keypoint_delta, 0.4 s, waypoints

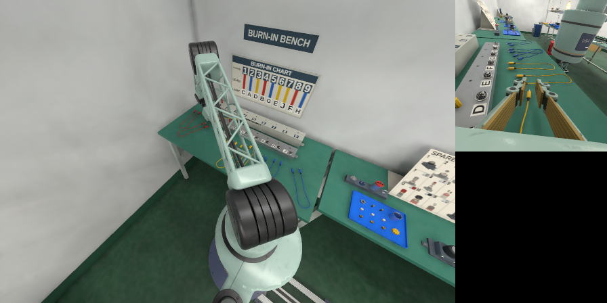R -7 775 789, 54 46 -70, -79 0 -61, 26. Base. Camera 1648, 0 78 63, 100 0 0

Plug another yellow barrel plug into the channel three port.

R502544501498502500497502500 B500500500
